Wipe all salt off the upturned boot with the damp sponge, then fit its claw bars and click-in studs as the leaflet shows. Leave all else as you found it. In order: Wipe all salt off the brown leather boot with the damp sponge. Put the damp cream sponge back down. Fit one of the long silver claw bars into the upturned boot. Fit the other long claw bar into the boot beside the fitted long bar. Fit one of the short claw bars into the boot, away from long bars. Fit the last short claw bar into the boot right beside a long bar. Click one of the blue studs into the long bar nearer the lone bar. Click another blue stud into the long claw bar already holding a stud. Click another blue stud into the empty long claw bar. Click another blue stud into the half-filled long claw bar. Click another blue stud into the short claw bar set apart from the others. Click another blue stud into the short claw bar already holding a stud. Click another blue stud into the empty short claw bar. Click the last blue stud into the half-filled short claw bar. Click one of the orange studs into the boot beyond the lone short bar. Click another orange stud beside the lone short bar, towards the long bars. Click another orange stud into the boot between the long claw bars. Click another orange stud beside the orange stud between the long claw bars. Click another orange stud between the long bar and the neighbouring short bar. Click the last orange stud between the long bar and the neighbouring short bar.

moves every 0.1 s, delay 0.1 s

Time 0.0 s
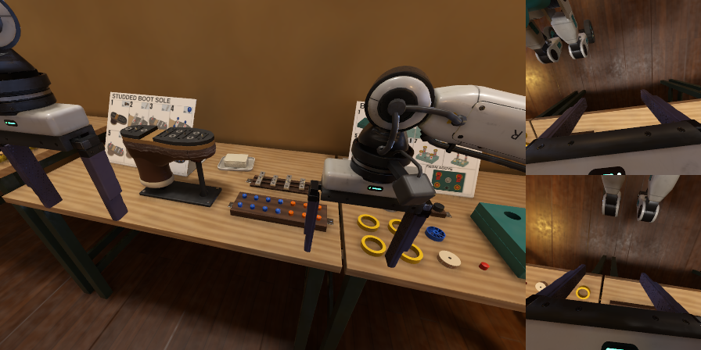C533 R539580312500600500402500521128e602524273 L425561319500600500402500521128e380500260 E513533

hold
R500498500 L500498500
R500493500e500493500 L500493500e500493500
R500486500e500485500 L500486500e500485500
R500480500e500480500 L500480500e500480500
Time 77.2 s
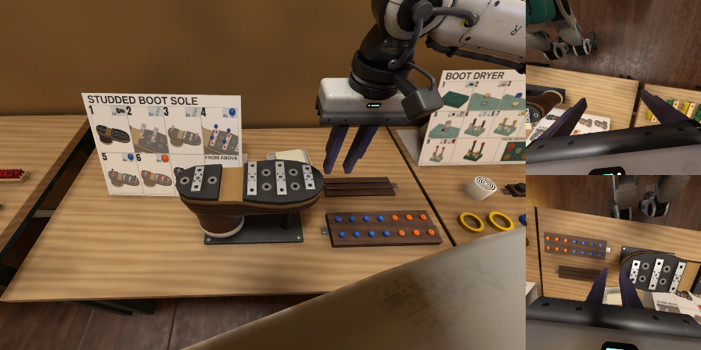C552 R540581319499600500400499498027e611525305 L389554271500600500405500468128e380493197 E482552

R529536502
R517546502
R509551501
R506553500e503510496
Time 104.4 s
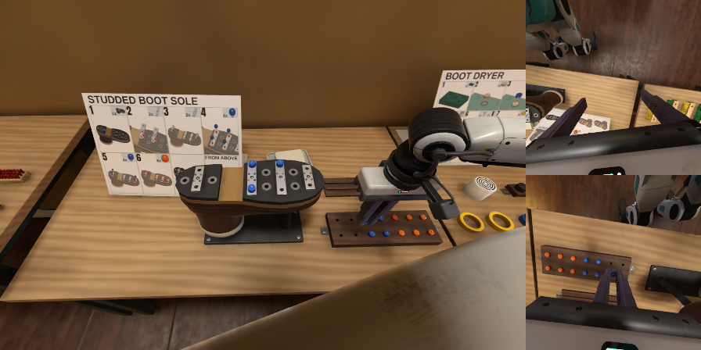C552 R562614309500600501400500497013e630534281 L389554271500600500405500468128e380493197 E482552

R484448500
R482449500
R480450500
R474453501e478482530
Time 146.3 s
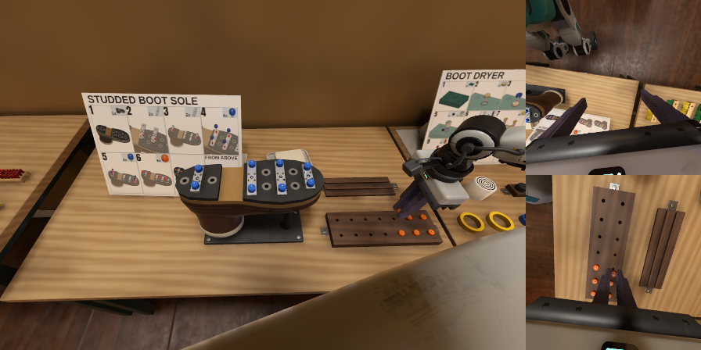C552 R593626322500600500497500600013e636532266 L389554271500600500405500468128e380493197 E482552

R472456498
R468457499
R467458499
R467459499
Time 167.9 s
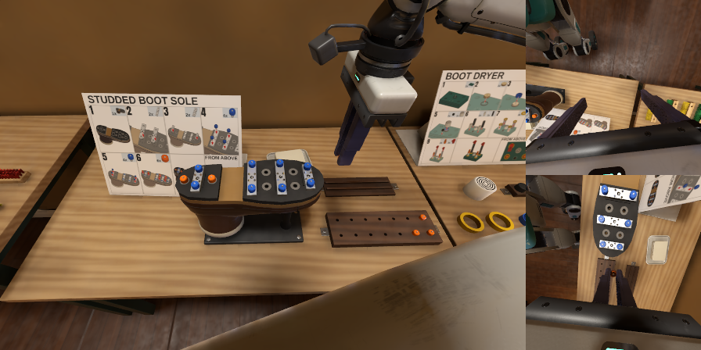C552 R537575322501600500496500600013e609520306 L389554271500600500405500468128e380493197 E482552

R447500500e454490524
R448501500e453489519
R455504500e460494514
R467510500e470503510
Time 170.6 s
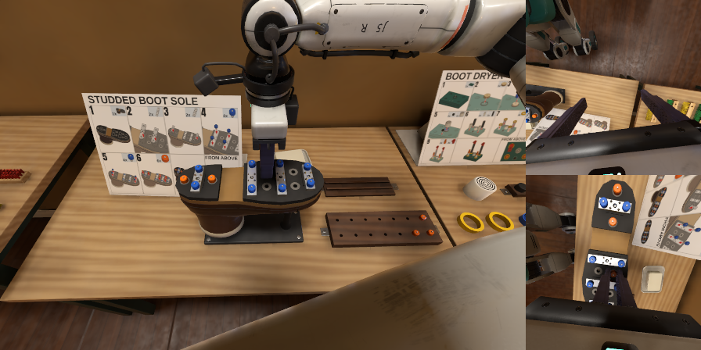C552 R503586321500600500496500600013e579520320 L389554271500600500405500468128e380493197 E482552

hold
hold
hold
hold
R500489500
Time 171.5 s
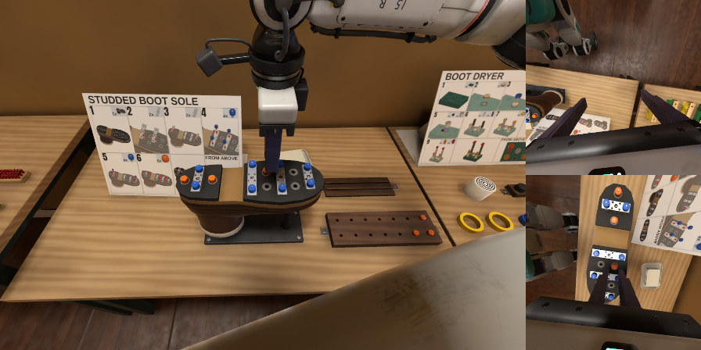C552 R507579321500600500496500600022e581517319 L389554271500600500405500468128e380493197 E482552

R547499495
R551500494e548505477
R552501494e547504472
R552501494
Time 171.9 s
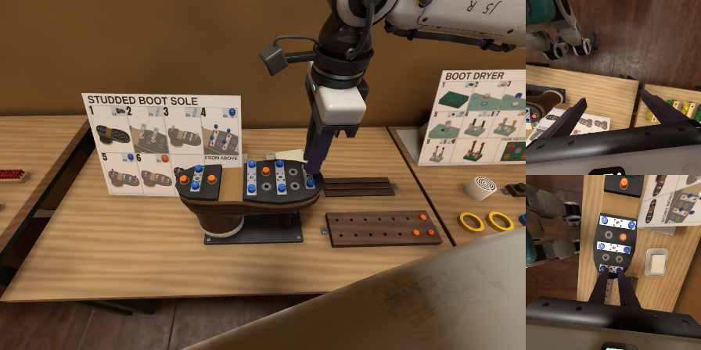C552 R528578319499600500496500600022e600518312 L389554271500600500405500468128e380493197 E482552

R552503494
R551507494
R550511494500500499505
R549515494
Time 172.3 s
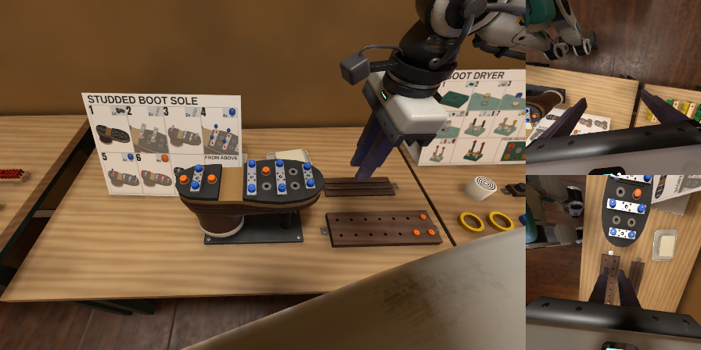C552 R551580316499600500496500600022e620523296 L389554271500600500405500468128e380493197 E482552

R547520494
R545525495
R543529496
R541532495
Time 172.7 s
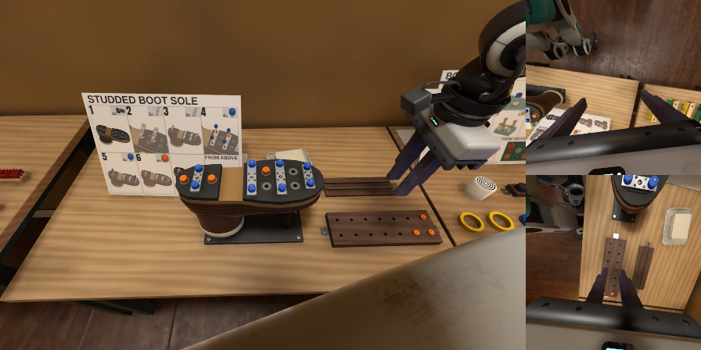C552 R571589314499600500496500600027e633530275 L389554271500600500405500468128e380493197 E482552

R539533495
R539533496e506505464
R539534496e503505468
R537536496e502502473
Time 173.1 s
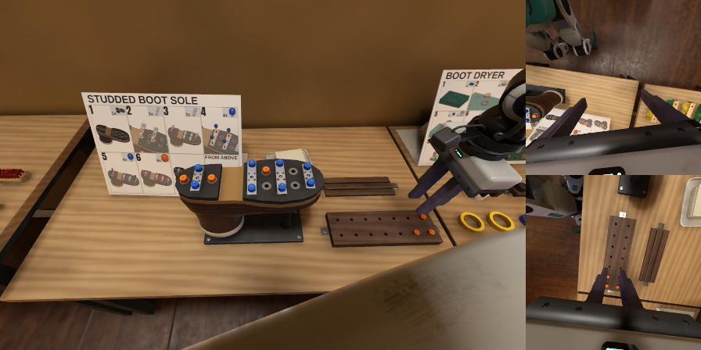C552 R589604312500600500496500600027e638533257 L389554271500600500405500468128e380493197 E482552

R534538496e500499482
R526543497e500499491
R518545498e499499503
R510542499e499499510
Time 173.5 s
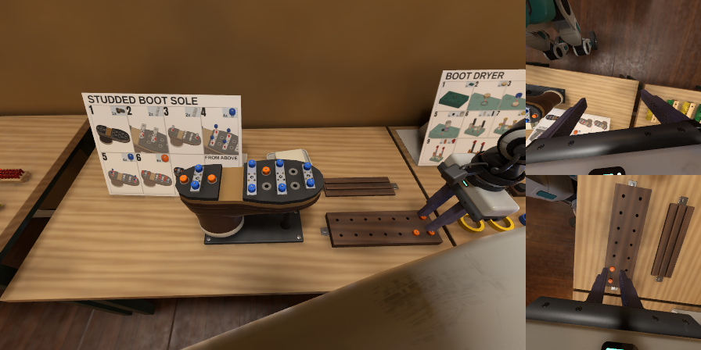C552 R603623311500600500496500600027e639533248 L389554271500600500405500468128e380493197 E482552

R503535500
R500523500
R500513500
R500505500500500500500
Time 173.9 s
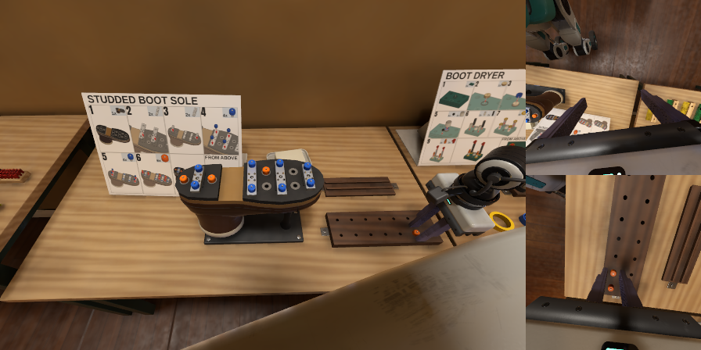C552 R604636311500600500496500600027e638533253 L389554271500600500405500468128e380493197 E482552

R500501500
hold
hold
R500500500500500500473
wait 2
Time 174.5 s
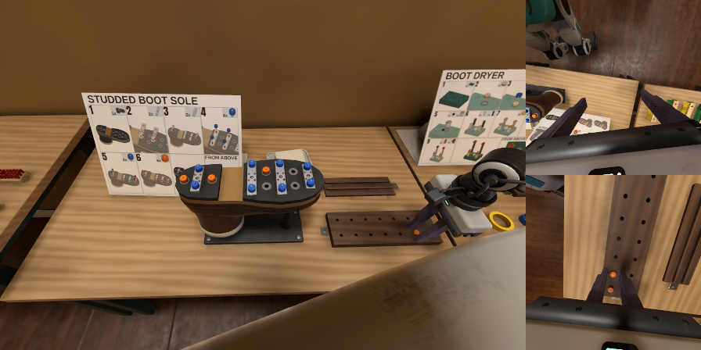C552 R604637311500600500496500600027e638533254 L389554271500600500405500468128e380493197 E482552

hold
hold
hold
R500492500
R500479500
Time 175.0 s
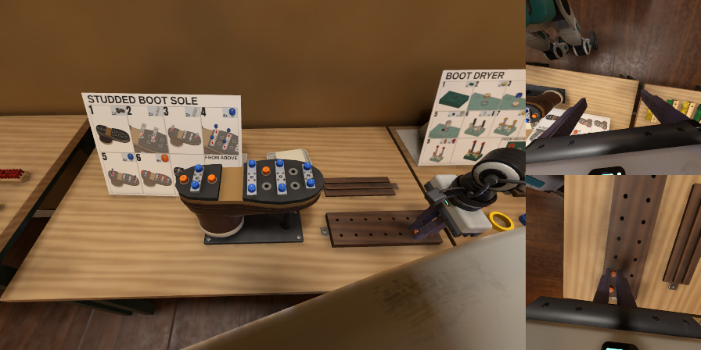C552 R604637311500600500496500600013e638533254 L389554271500600500405500468128e380493197 E482552

R496466500
R488457500e501502487
R479454501e500505497
R470457501
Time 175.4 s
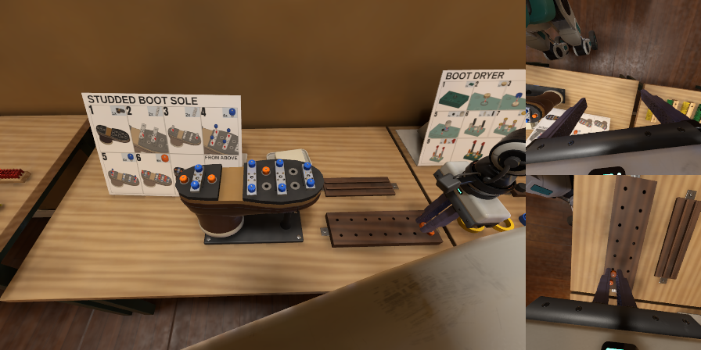C552 R602623311500600501496499600013e639533249 L389554271500600500405500468128e380493197 E482552

R464461501
R461462501
R461462501
R462462501
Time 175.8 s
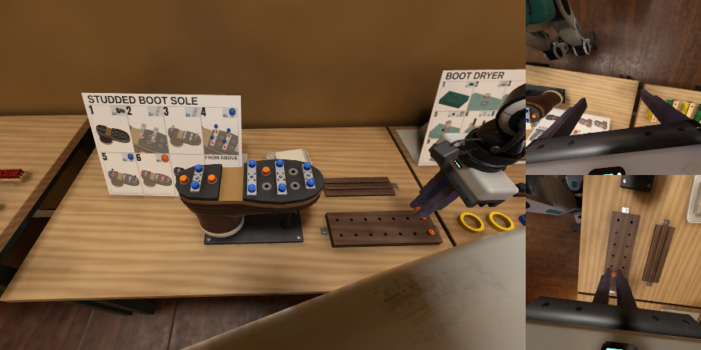C552 R589607311500600500496500600013e638533256 L389554271500600500405500468128e380493197 E482552

R462463501
R460464501
R458467501
R456471501
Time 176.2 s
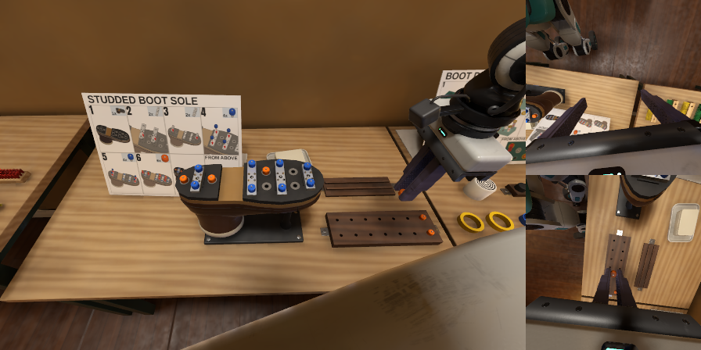C552 R570588311500600500496500600013e634531273 L389554271500600500405500468128e380493197 E482552

R452476502e472481548
R450482502e465479547
R448488502e461481544
R447494501e457484540
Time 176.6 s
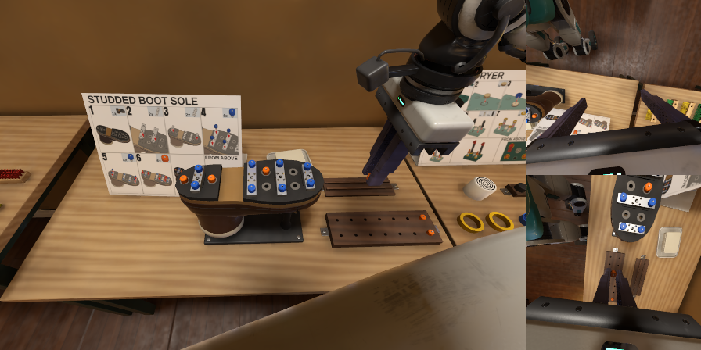C552 R549577312501600500496500600013e621523295 L389554271500600500405500468128e380493197 E482552

R446497501e453485536
R446499502e452487531
R447500502
R447500502
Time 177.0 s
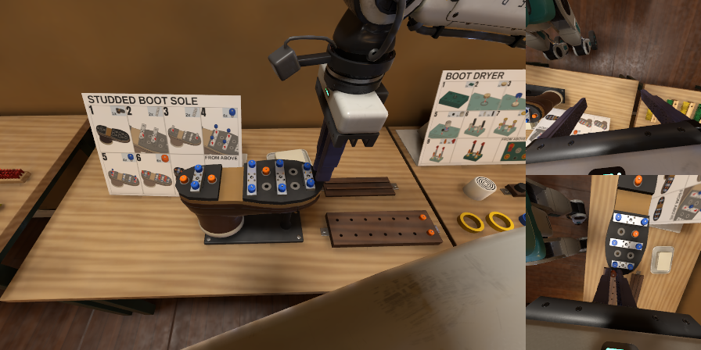C552 R525575312501600499496501600013e599516311 L389554271500600500405500468128e380493197 E482552

R455504501
R467511501
R481514501
R492513501
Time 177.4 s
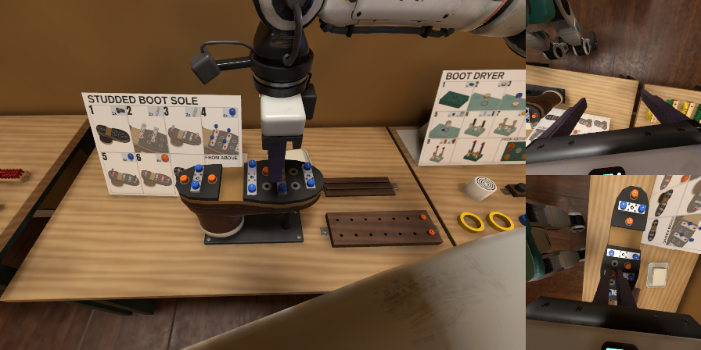C552 R506577312501600500496500600013e580514319 L389554271500600500405500468128e380493197 E482552

R498509500
hold
hold
hold
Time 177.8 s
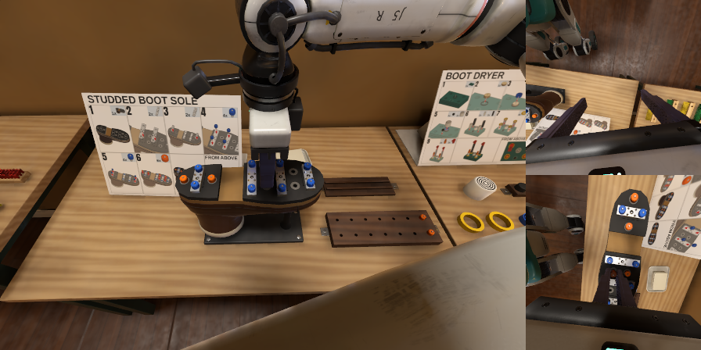C552 R503581312500600500496500600013e578516320 L389554271500600500405500468128e380493197 E482552

R500506500
R500512500
R500515500
R500514500
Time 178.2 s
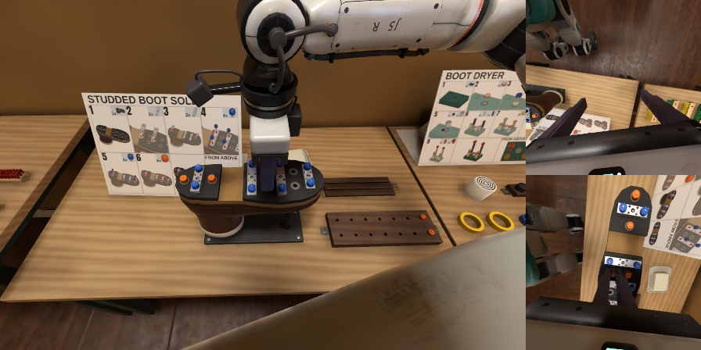C552 R503584312500600500496500600013e578518320 L389554271500600500405500468128e380493197 E482552

R500511500
R500513500
R500514500
hold
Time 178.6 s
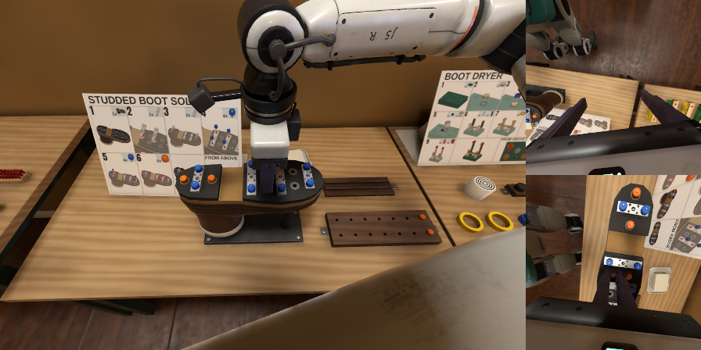C552 R503586313500600501496499600013e578519321 L389554271500600500405500468128e380493197 E482552

hold
R500509500
R500504500
R500501500
R500499500500500500510
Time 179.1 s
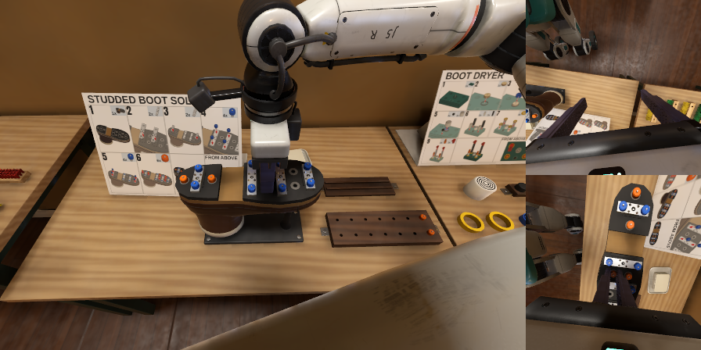C552 R503586312500600500496500600013e578519320 L389554271500600500405500468128e380493197 E482552

R500499500500500500509
hold
hold
hold
hold
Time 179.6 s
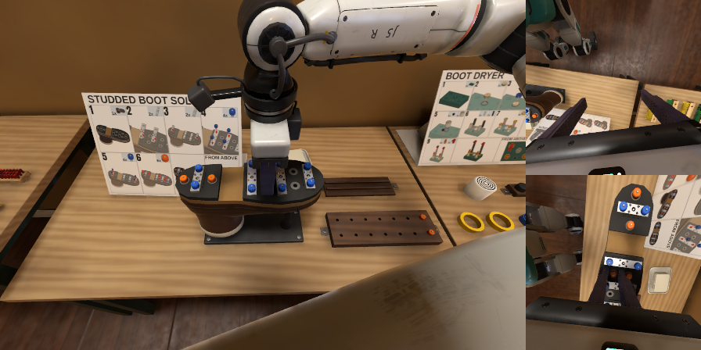C552 R503585312500600500496500600022e578519320 L389554271500600500405500468128e380493197 E482552

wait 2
R501488500e501490498
R503477500
R513480501
R526490502
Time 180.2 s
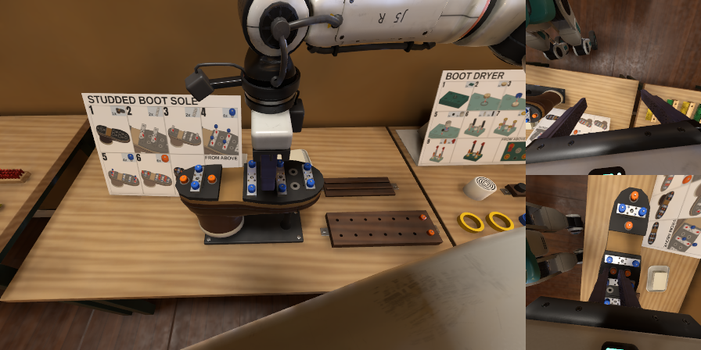C552 R504580313500600500496500600022e579515319 L389554271500600500405500468128e380493197 E482552

R541496503
R550499504
R554500504
R554501504
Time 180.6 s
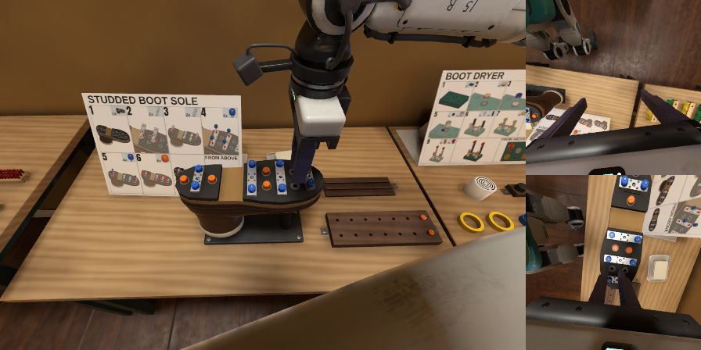C552 R521578314499600500496500600022e596517313 L389554271500600500405500468128e380493197 E482552

R554502504
R554504504500500499505
R554508504
R553512505
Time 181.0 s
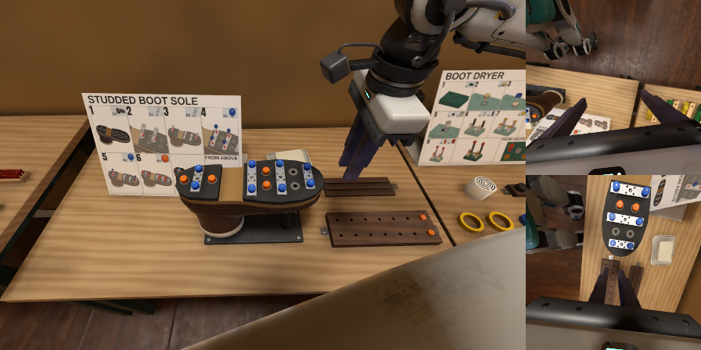C552 R545578316499600500496500600022e618523298 L389554271500600500405500468128e380493197 E482552

R551517504
R550521504
R548525504
R546529504
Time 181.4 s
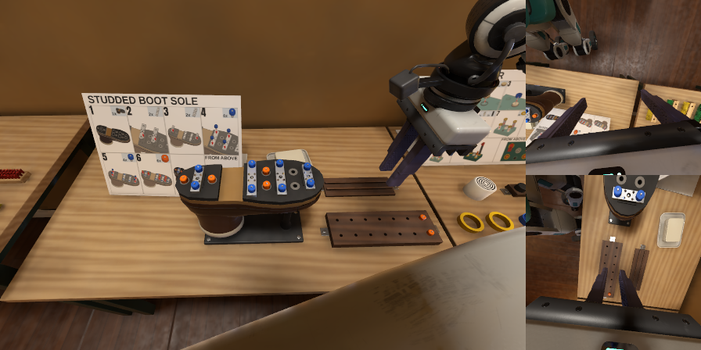C552 R568586318499600500496500600027e631530279 L389554271500600500405500468128e380493197 E482552

R545531504e510507466
R544531504e508508469 Le500501500
R544530504
R544531504
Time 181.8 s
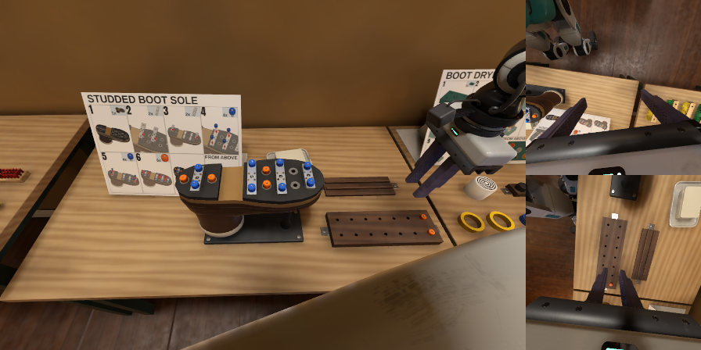C552 R588599320500600500496500600027e637533262 L389554271500600500405500468128e380493197 E482552

R543533503
R540535503
R532541503
R523546502e499502505 Le500499500
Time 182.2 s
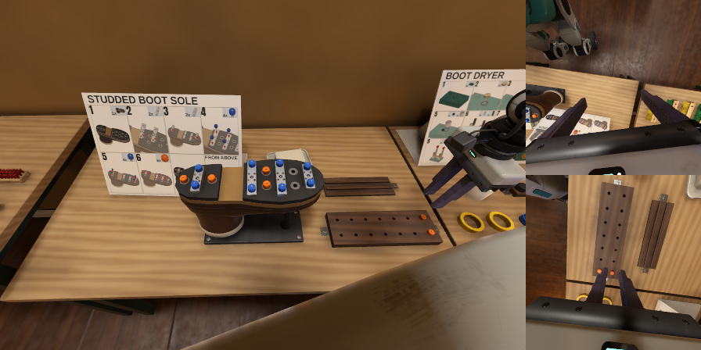C552 R607614322499600500496500600027e638533254 L389554271500600500405500468128e380493197 E482552

R512544501e498503512
R505537501e497502514
R501526500
R500514501
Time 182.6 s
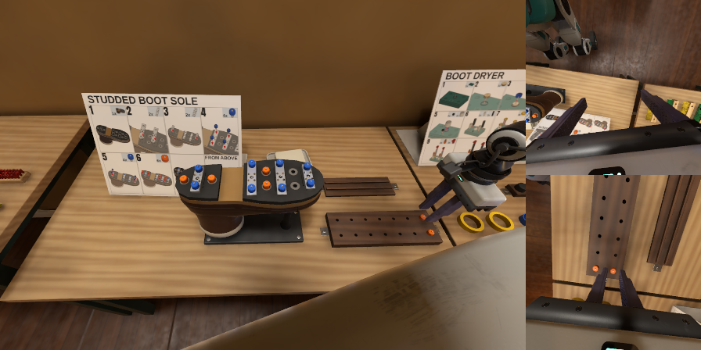C552 R614633322500600500496500600027e638534259 L389554271500600500405500468128e380493197 E482552

R500506500
hold
R499500500
hold
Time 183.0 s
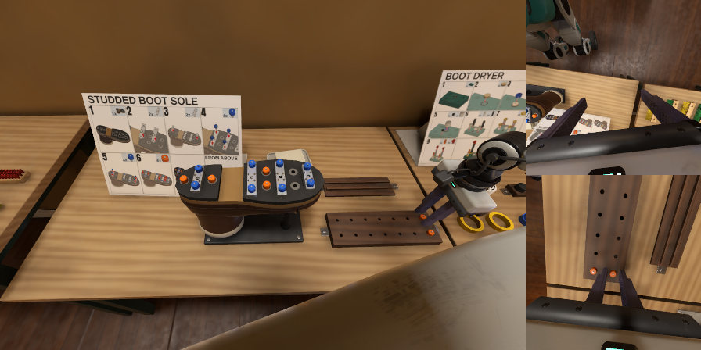C552 R614637322500600500496500600027e637534260 L389554271500600500405500468128e380493197 E482552

R500500500500500500473
hold
hold
hold
